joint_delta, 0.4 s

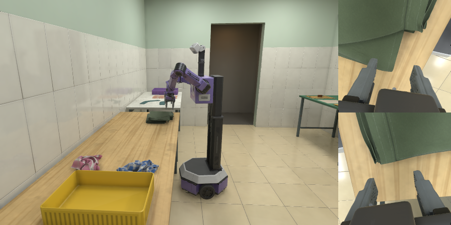R joints 100 67 77 137 -63 -98 8, 368 -192 148, 7 4 -100, 100 2 7, 60. L joints 130 23 52 127 -56 -62 15, 367 56 140, 8 -3 -100, -100 -2 -8, 55. Torso joints 733. Base. Camera 478 2158 616, -5 -97 -24, -100 5 -1

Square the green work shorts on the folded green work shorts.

R439489459554345577552489 L458334531464407581648489 B500500500
